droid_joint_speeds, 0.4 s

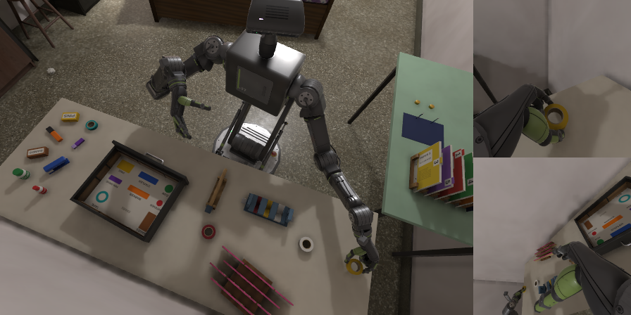R joints 54 36 -16 134 -111 82 -57, 413 -58 353, 8 99 -15, 91 -13 -38, 96, tips 15 -12 123, 21 106 124, 4 106 125, -13 107 122, -28 104 102. L joints 21 39 33 76 9 -63 63, 489 705 47, 62 0 -79, -3 -100 -3, 35, tips 15 -11 125, 15 -78 125, 6 -44 68, -10 -40 60, -21 -40 55. Torso joints 306. Base. Camera 743 246 1024, -38 -17 -91, -50 86 5

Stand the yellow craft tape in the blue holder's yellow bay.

[0.00, 0.00, 0.00, 0.00, 0.00, 0.00, 0.00, 0.00, 0.000, 0.000, 0.000, 0.000, 0.000, 0.000, 0.000, 0.000, 0.000, 0.000, 0.000, 0.000, 0.000, 0.000, 0.000, -0.05, 0.09, -0.26, 0.30, 0.01, -0.18, -0.29, 0.79, 0.000, 0.000, 0.000, 0.000, 0.000, 0.000, 0.000, 0.000, -0.006, 0.000, -0.001, -0.003, -0.001, -0.003, -0.005, 0.000, 0.000, 0.000, 0.000]
